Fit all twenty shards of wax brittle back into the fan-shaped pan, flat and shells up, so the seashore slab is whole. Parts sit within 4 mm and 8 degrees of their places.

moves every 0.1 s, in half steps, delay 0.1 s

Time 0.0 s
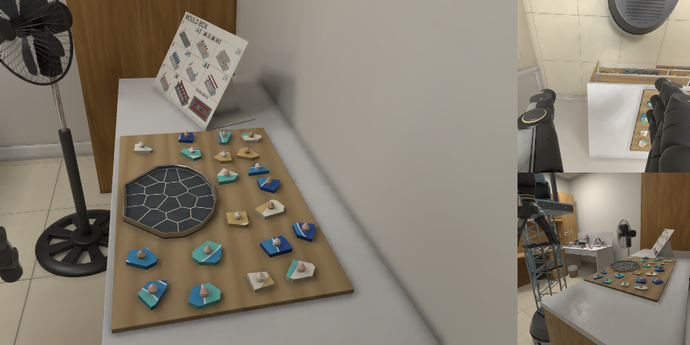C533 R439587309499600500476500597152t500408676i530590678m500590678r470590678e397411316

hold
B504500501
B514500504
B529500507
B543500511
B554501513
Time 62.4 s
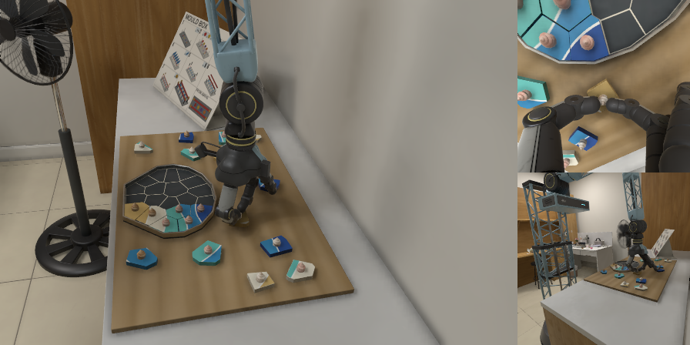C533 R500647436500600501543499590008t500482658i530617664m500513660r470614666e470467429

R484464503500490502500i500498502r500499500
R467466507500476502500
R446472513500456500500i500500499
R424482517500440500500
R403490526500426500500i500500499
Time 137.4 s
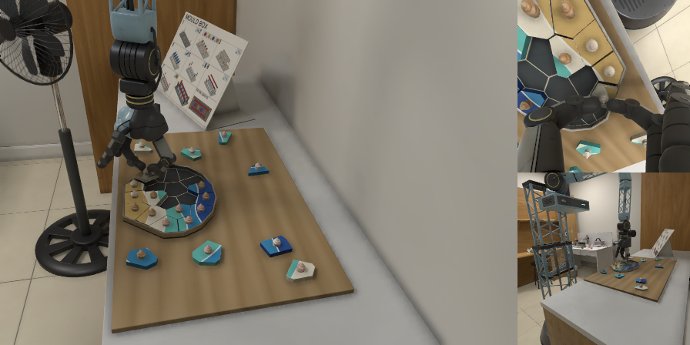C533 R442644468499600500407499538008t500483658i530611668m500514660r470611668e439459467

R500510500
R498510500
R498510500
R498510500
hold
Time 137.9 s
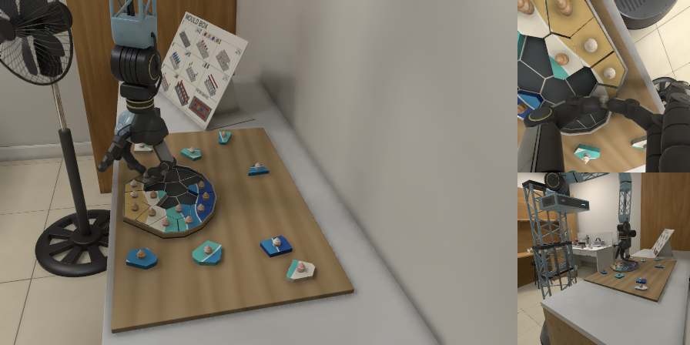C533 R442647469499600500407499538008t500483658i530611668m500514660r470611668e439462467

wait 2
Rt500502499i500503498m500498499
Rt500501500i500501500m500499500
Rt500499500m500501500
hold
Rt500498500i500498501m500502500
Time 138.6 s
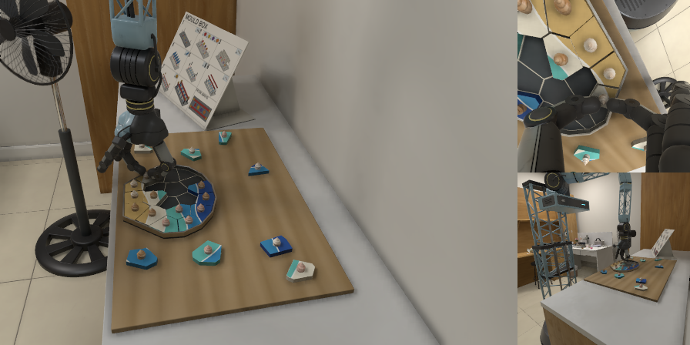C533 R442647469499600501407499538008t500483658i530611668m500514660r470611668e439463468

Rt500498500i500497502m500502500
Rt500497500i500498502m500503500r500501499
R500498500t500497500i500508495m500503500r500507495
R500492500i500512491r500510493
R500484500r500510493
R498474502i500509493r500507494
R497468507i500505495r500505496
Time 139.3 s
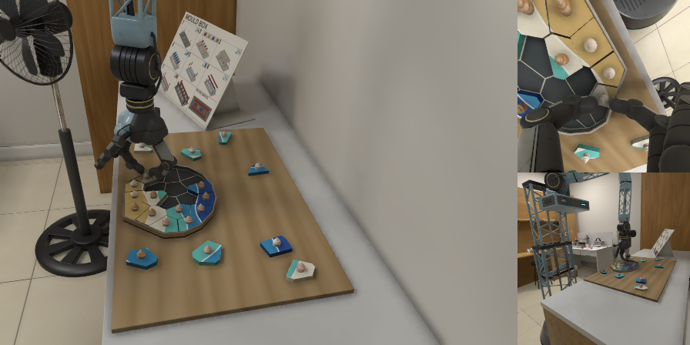C533 R442646469499600500407499538016t500479658i530619662m500519660r470620661e438461467

R492470520500498500500
R486476540500496500500i500504496
R478486564498492500500i500505496
R471494588498490500500
R468498602500490500500
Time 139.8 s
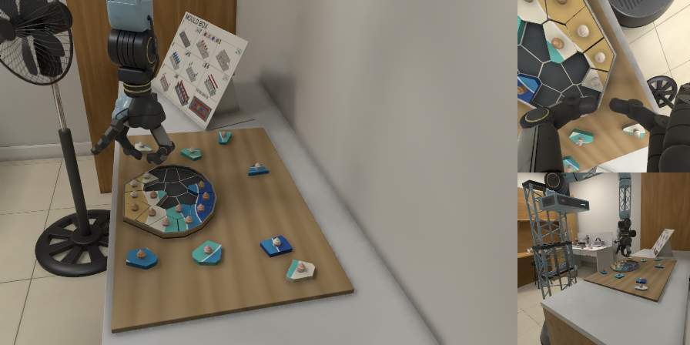C533 R439639476499600500406499535016t500479658i530621660m500519660r470625657e435455469

R464500605500488502500
R467502599500488500500
R470504586500490500500
R477506568502494500500
R485508548502496502500
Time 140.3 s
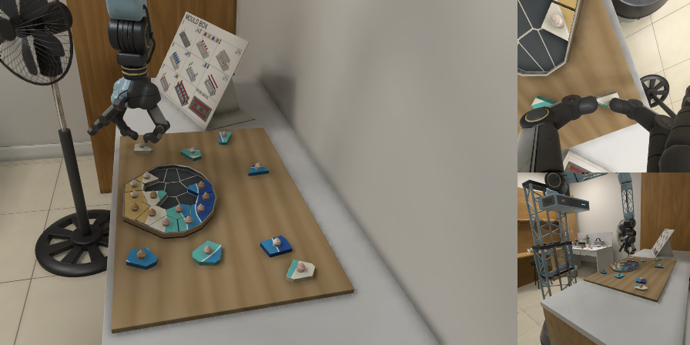C533 R431640501499600499403499526017t500479658i530625657m500519660r470625657e426458475

R493506526
R498502511502498500500
R498500502
hold
hold
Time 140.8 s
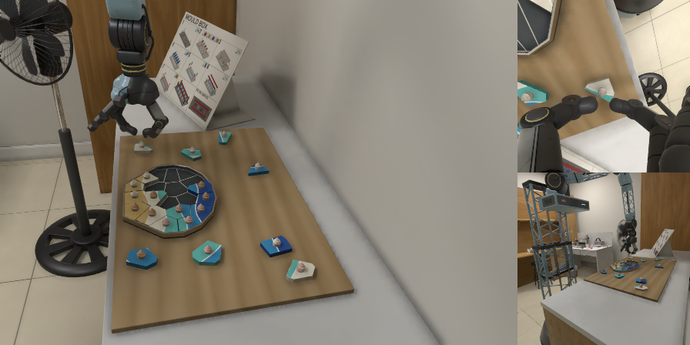C533 R428641508499600500403499523017t500479658i530625657m500519660r470625657e425460477

hold
hold
hold
hold
R502508498
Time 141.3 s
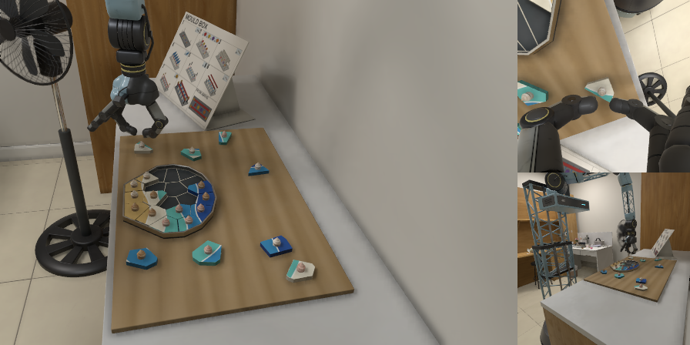C533 R428641508499600501403499523017t500479658i530625657m500519660r470625657e425460477

R502518498
R502528498
R502528500t500502500m500498500
R500524500t500505500m500495500
R500518498m500495500
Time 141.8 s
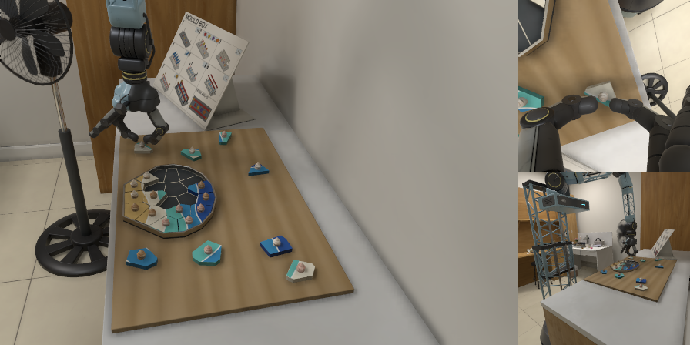C533 R429646508499600501403499523015t500480658i530625657m500518660r470625657e425465478

R500510500t500505500m500495500
Rt500504500m500495500
Rt500499499m500499499
Rt500501498i500497502m500496497r500498502
Ri500495504r500495504
Rt500503498i500493506m500496498r500494505
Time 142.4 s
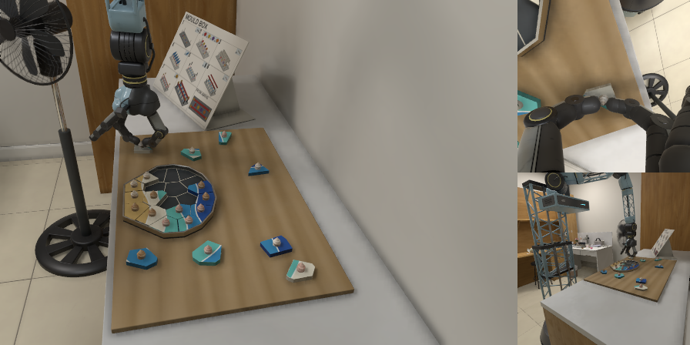C533 R429648508499600501403499523008t500483658i530624658m500514660r470624657e425467479

Rt500503499i500493506r500495504
R502494500i500492506r500494504
R502486500i500495504r500494504
R500476500i500497502r500494504
R500468498i500497502r500496503
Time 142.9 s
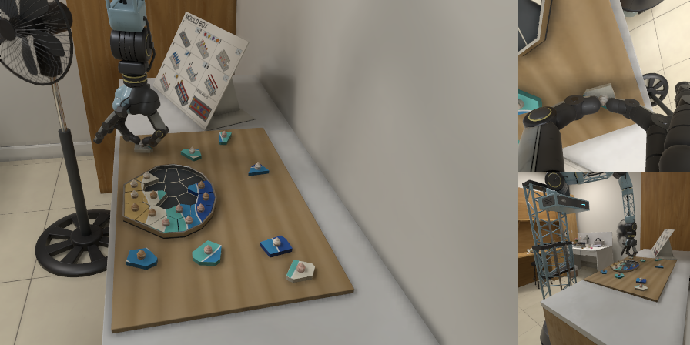C533 R429647508499600501403499523008t500483658i530614666m500514660r470615665e425466478

R507466486498508500500
R516466470498520500500
R531472451500534500500
R539482433500546500500
R550492416500558500500
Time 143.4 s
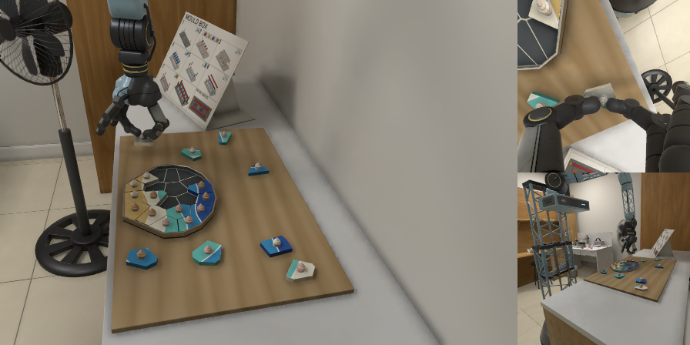C533 R432639502499600500407499535008t500483658i530611667m500514660r470611668e427458475

R557496407498564500500
R553500410498560500500
R544500426500552502500
R532502445500538500500
R523504463500526500500
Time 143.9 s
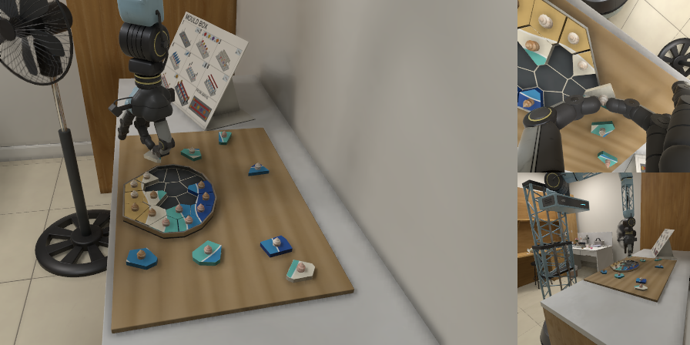C533 R444638482499600501436499577008t500483658i530611667m500514660r470611668e437455466

R512512479498514500500
R506522489498506500500
R501526496500502500500
R500524500
R500512502
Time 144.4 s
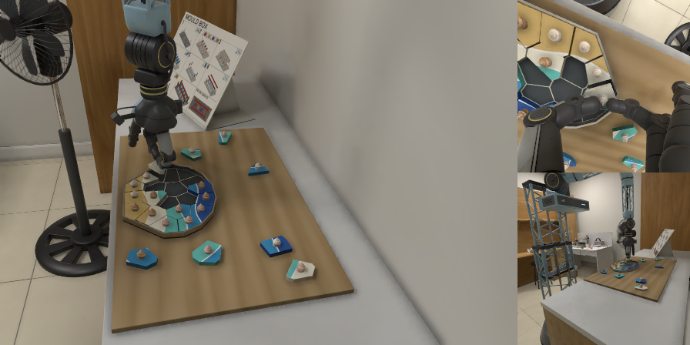C533 R448642476499600500446499584008t500483658i530611667m500514660r470611668e442458464

R500504500
hold
hold
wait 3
R502502498500500498500
R502504498
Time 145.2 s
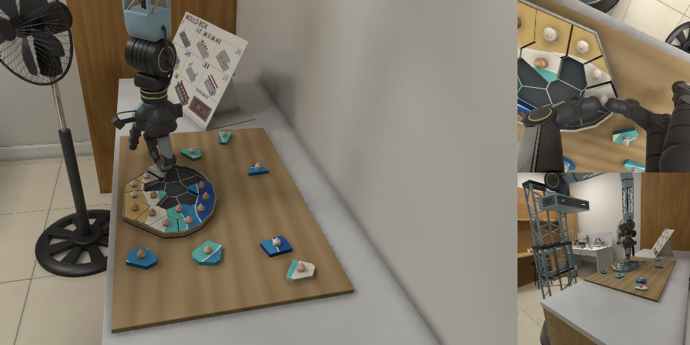C533 R448644476499600501446499584008t500483658i530611667m500514660r470611668e442460464

R500506498
R500508498
R500510498
R498510500
R496510503
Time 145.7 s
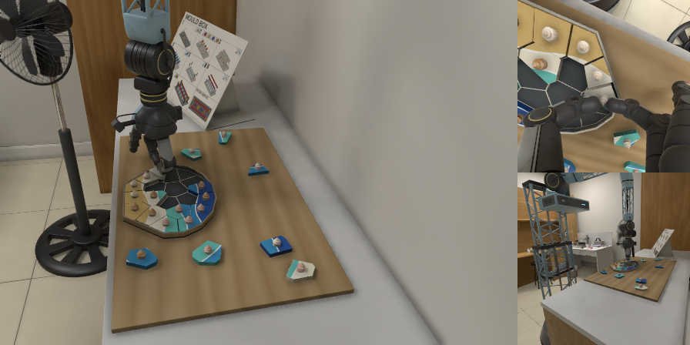C533 R448646476500600500446500584008t500483658i530611667m500514660r470611668e441462465

R496508503
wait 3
Rt500501499m500498499
Rt500499500m500499500
Rm500501500
Rt500499500
Rt500498500m500502500
Rm500502500
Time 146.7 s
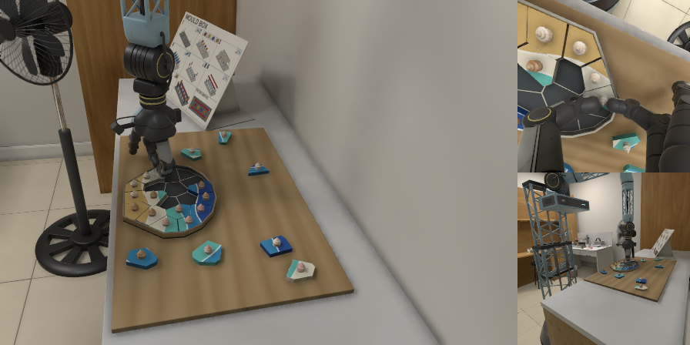C533 R447647476500600500446500584010t500481658i530611667m500515660r470611668e441463466

Rt500499500i500505496m500502500r500506496
Ri500509493r500510493
Rt500498500i500511492m500503500r500511492
R500498498i500509493r500508494
R500492498r500504496
R500482500t500499500
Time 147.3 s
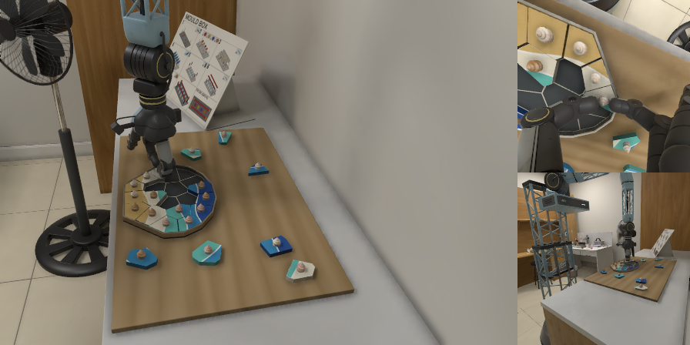C533 R447647476500600500446500584015t500479658i530623658m500518660r470622659e441463466

R503474504i500503497r500502498
R506468507500496500500
R512470520500488500500r500501499
R525476542500476500500
R540486565500462502500
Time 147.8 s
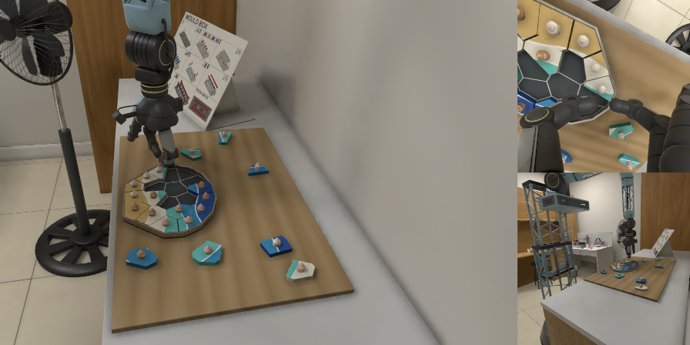C533 R449640479500600501442499581016t500479658i530622660m500519660r470624657e440457465

R552496585500450502500
R557502590500448500500e524528487
R552504583500452500500e521536492
R538506566500464500500e519534492
R525508544502476500500
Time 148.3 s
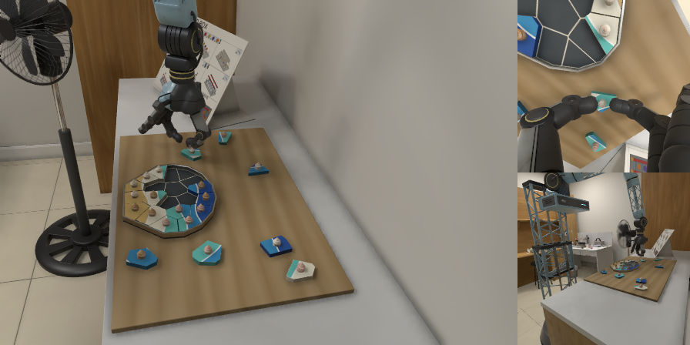C533 R461640499499600500414499551016t500479658i530622660m500519660r470624657e446462461

R515506524502486500500
R506502509
hold
hold
hold
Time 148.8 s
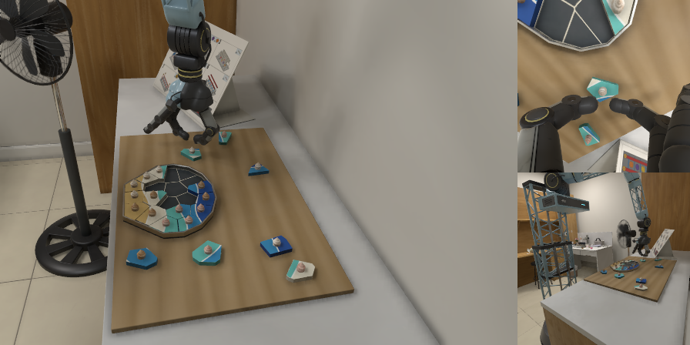C533 R464641504499600500410499543016t500479658i530622660m500519660r470624657e448466460

R500510500
R500520500
R500528498
R500528500t500502500i500503497m500498500
R500526498t500505500m500495500
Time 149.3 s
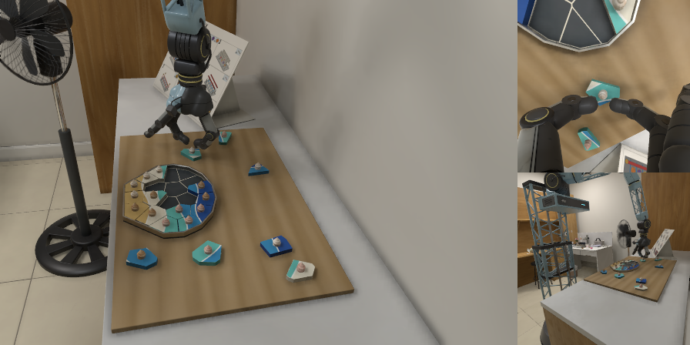C533 R464645504499600500410499543016t500479658i530622660m500519660r470624657e448469460

R500518500m500495500
Rt500505500i500503497m500494500
Rt500504500m500494500
R500500498t500500499m500498499
Rt500501498i500501499m500496497r500496504
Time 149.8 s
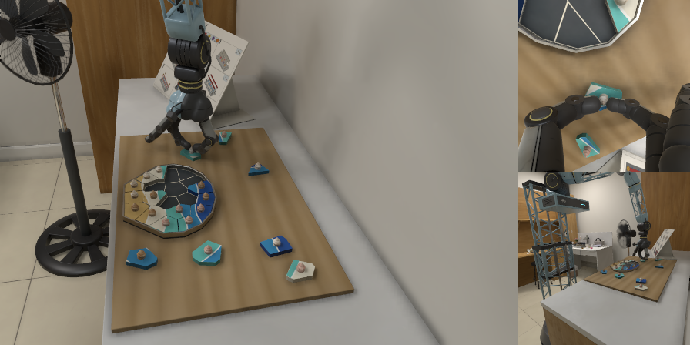C533 R464648504499600500410499543007t500483659i530621660m500514662r470624657e448473461

Ri500499501r500494505
Ri500498501m500497498r500493506
Rt500501499i500498501r500493506
R500494500r500492506
R500488500i500494504r500495503
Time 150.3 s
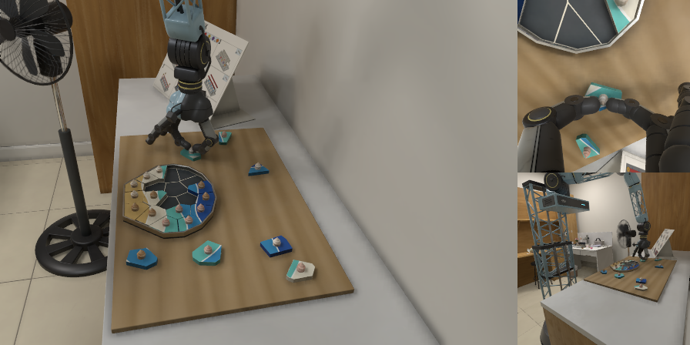C533 R464648504499600500410499543008t500482658i530617663m500514660r470617663e448473461

R500478500i500494505r500499500
R499470496500502500500t500502499i500494504r500498501
R498464482500510500500
R499464464500522500500
R495472434500538500500
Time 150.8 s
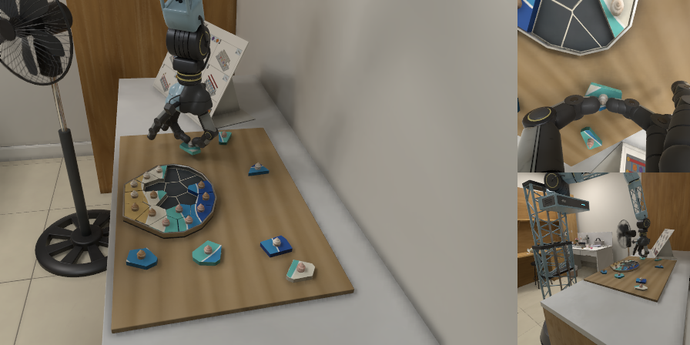C533 R464641502499600500412499547008t500482658i530610668m500513660r470611667e448467460

R494482409500554500500
R491492385498568500500
R490496371498576502500
R489498364500580502500
R491500363500580500500
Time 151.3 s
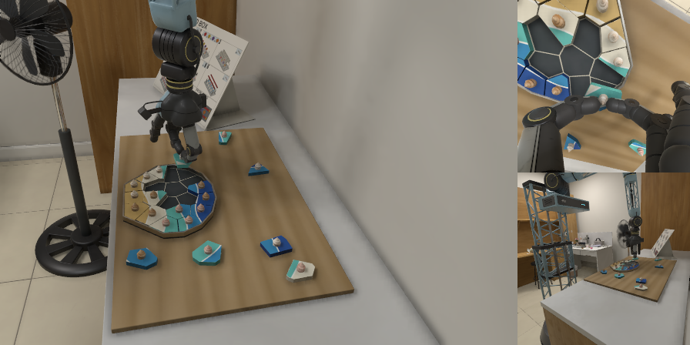C533 R462638476499600501450499586008t500482658i530610668m500513660r470611667e448457456

R490500380498570500500
R492500400498558500500
R493502426498544500500
R496504448498530500500
R496512472498516500500
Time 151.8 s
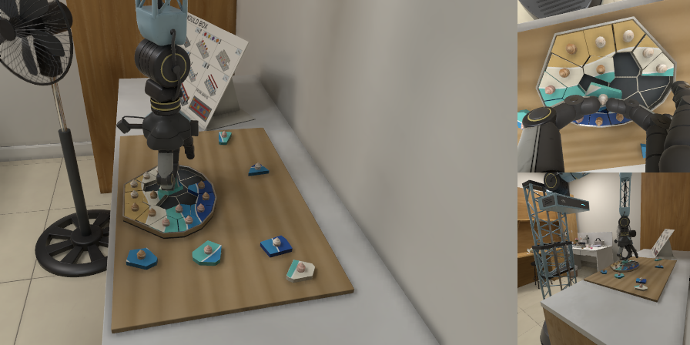C533 R460638450500600501501499600008t500482658i530610668m500513660r470611667e456454446

R497522486500508500500
R499526496500502500500
R502522498
R500512500
R500504500
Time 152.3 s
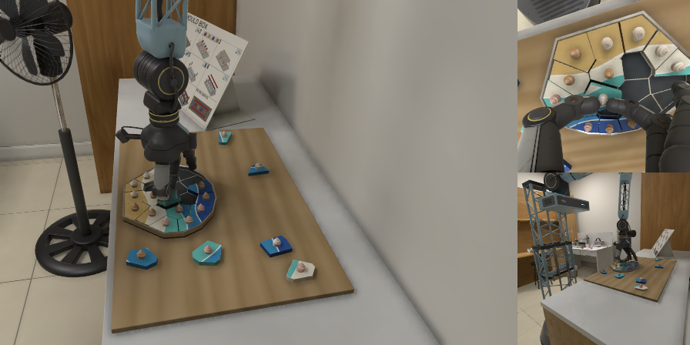C533 R460644447500600500506500600008t500482658i530610668m500513660r470611667e459459445

hold
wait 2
R502502498
R502504498
R502508498
R500510498
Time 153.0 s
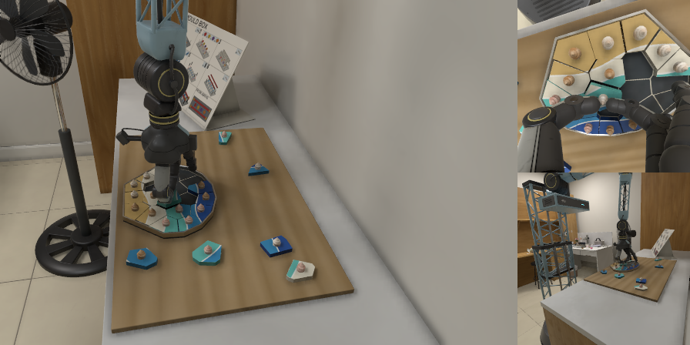C533 R460644447500600501506499600008t500482658i530610668m500513660r470611667e459460444

R498510498
R497510496
R497510496
R499508496
hold
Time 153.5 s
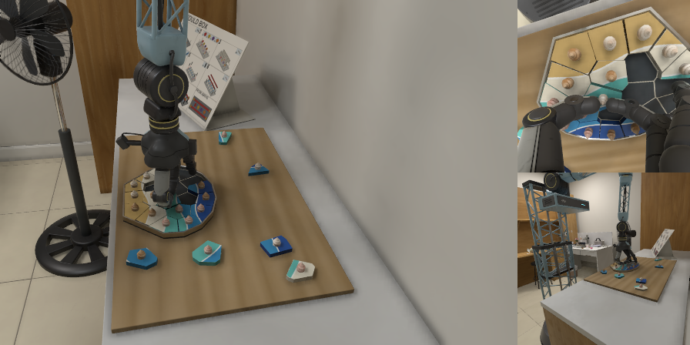C533 R460647446500600500506500600008t500482658i530610668m500513660r470611667e460462445

R500500500
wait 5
R498500500
hold
hold
R500500500
hold
Rt500501500m500499500
Rt500499500m500501500
hold
Rt500498500m500502500
Rt500498500m500502500
Rt500499500i500507495m500502500r500507495
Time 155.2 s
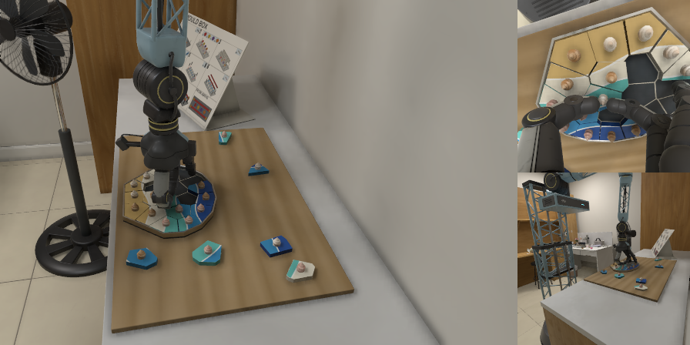C533 R459647446500600501506499600010t500481658i530610668m500515660r470611667e460463445

Rt500498500i500510493m500504500r500510493
R500496500i500510493r500511492
R500488500i500508494r500507494
R502478500i500505496r500504496
R505470497r500502498
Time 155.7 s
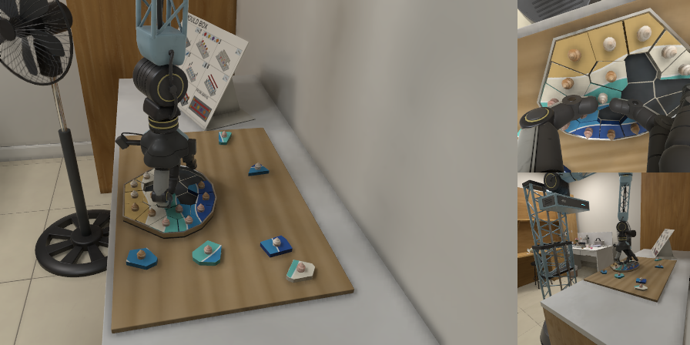C533 R460646446500600501506499600016t500479658i530622659m500519660r470622660e459462445

R513468493r500503497
R533474483500504500500i500501499r500503497
R554482473r500505496
R580490459500506500500r500503497
R596496452500508500500
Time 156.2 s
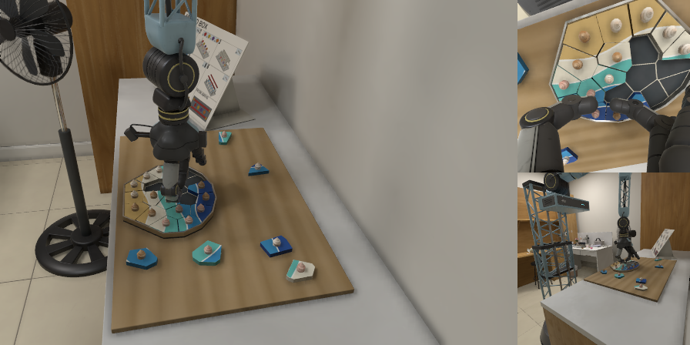C533 R467639442500600500508499600017t500479658i530624657m500519660r470620661e461455439

R605500446500510500500r500505496
R607500446500510500500r500503497
R605500446500508500500
R605500446502508500500r500505496
R605502446502508500500r500503497e532518426
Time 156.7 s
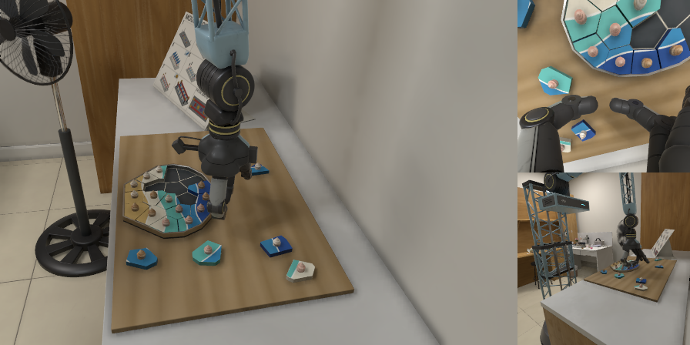C533 R494639429500600500516500599017t500479658i530624657m500519660r470619662e472457419

R603502446500508500500e527522433
R593502455500508500500r500505496e521522445
R578506462500508498500r500505496
R556506472
R535506481r500504496
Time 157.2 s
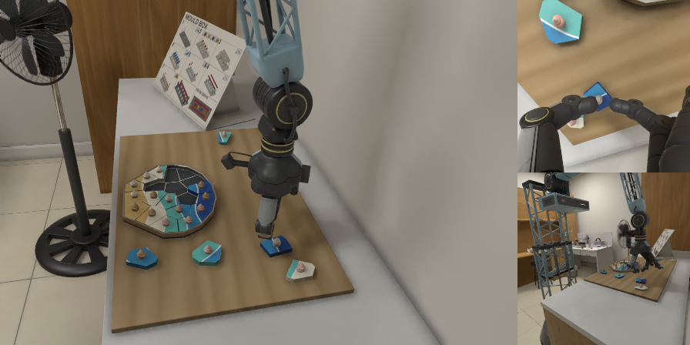C533 R518640417500600501523499597017t500479658i530624657m500519660r470622659e479463403

R517504493r500502498
hold
R498500500
R498500500500502500500
hold
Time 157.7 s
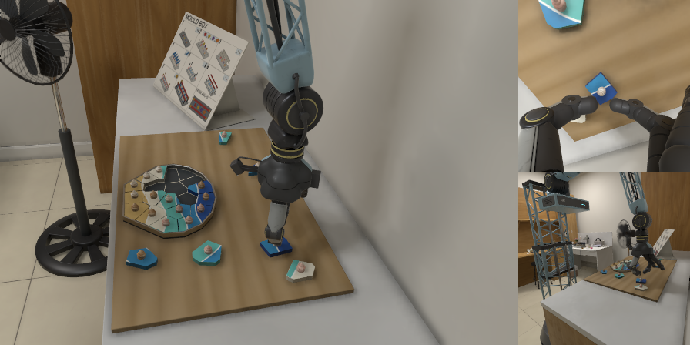C533 R521641416500600501523499597017t500479658i530624657m500519660r470625657e480465400

hold
R500508498
R500518498500498500500
R499528496
R500530498t500502500m500498500
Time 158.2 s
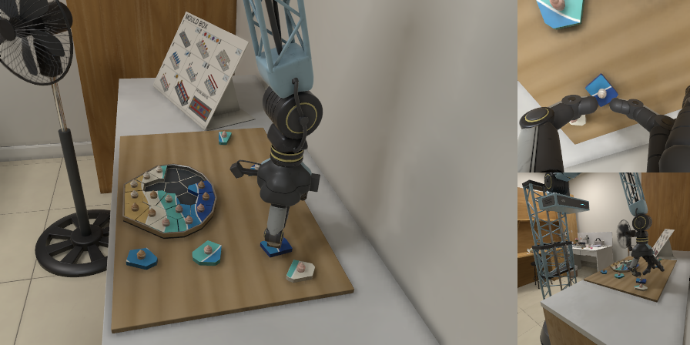C533 R521643416500600501523499597017t500479658i530624657m500519660r470625657e480466400

R500526498t500505500m500495500
R500518500m500495500
R500508500t500504500m500494500
Rt500504500m500494500
Rt500499499m500498499
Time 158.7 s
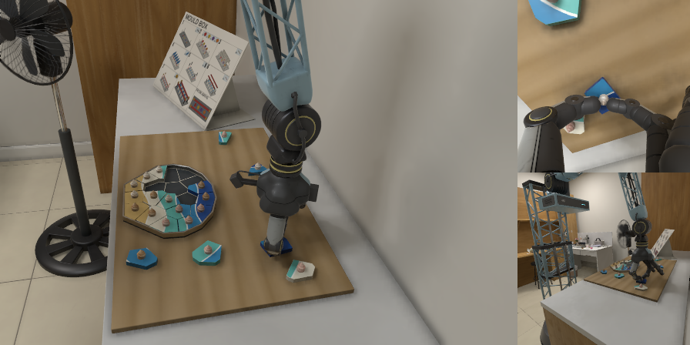C533 R521648415500600501523499597008t500483658i530624657m500514661r470625657e481472400

Rt500501498i500496503m500497497r500496504
Ri500494505r500493506
Rt500503499i500493506m500496498r500493506
Ri500493506
R500494500i500493505r500496503
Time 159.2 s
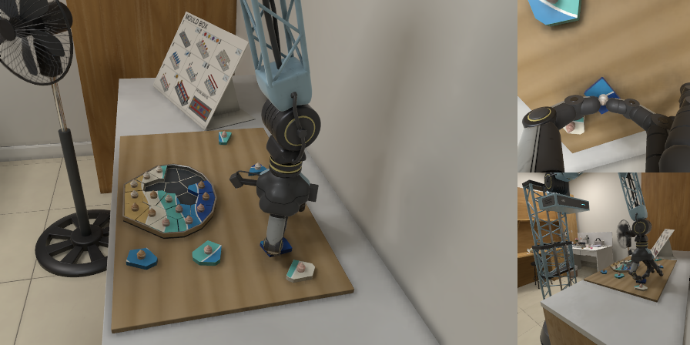C533 R521648415500600501523499597008t500483658i530618662m500514660r470618662e481472400

R500488500
R500478500r500496503
R498468502i500498501r500496502
R490462512
R477464525500498500500r500497502
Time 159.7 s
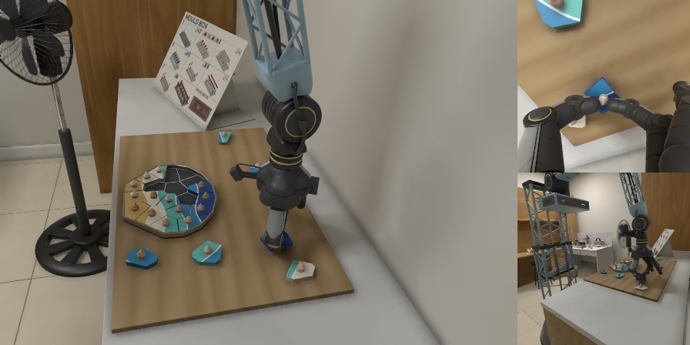C533 R521643416500600501523499597008t500483658i530611667m500514660r470613666e481468400

R460472545500496500500
R447482560500494500500
R432492575500494502500
R423498585500492502500
R418500590498492500500
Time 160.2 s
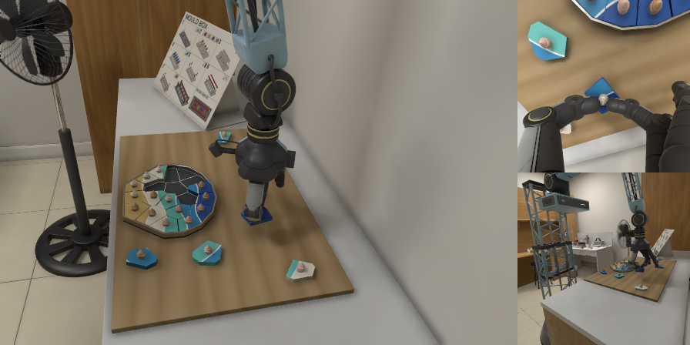C533 R508638429500600501519499598008t500483658i530611667m500514660r470611668e476460410

R419498592500492500500
R416498590500492500500
R418500588500492500500
R416500588500492502500
R418500590500494502500
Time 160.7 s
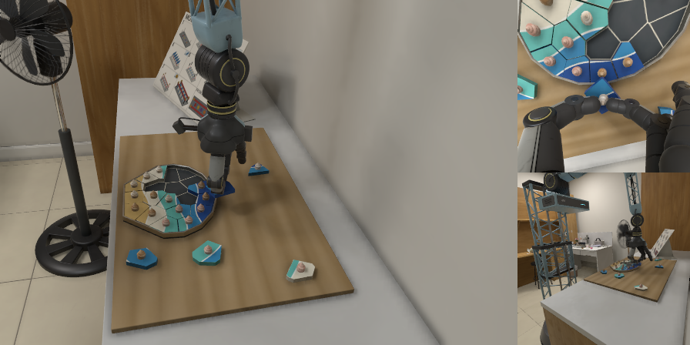C533 R487638452500600501512499599008t500483658i530611667m500514660r470611668e466457433

R428500578500494500500
R440500565500494500500
R457502548
R470506533500496500500
R483514518
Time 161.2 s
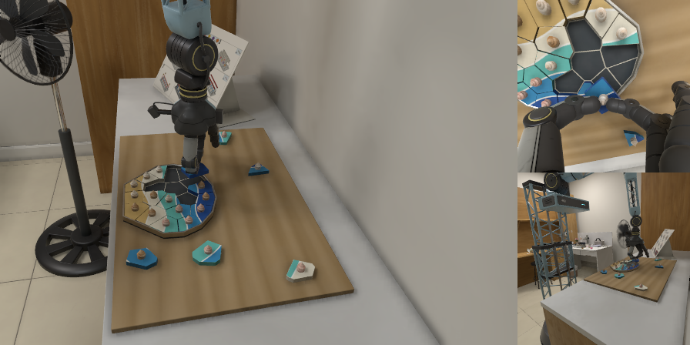C533 R471638469500600501507499600008t500483658i530611667m500514660r470611668e454457450

R492520510
R498524502
R500522500
hold
R498504500
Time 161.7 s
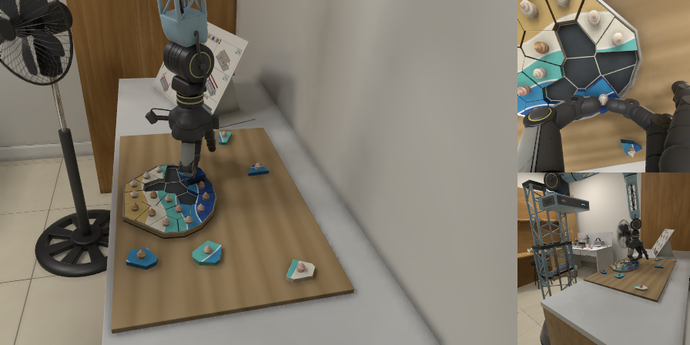C533 R469644471500600501506499600008t500483658i530611667m500514660r470611668e453461453

hold
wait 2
R502500498
R503502495
R503506495
R502508500
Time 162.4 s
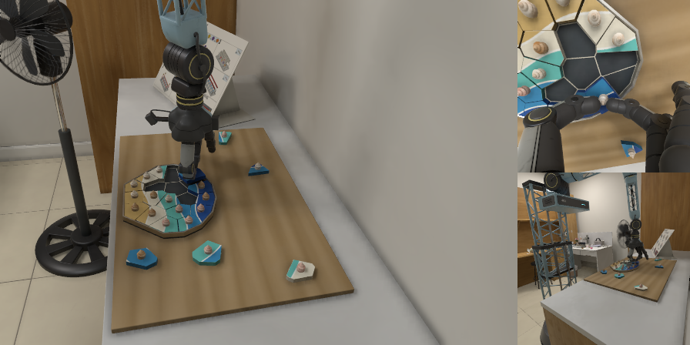C533 R469644471500600501506499600008t500483658i530611667m500514660r470611668e453462453

R500510502
R500510500
R502510498
R504508497
R502506500
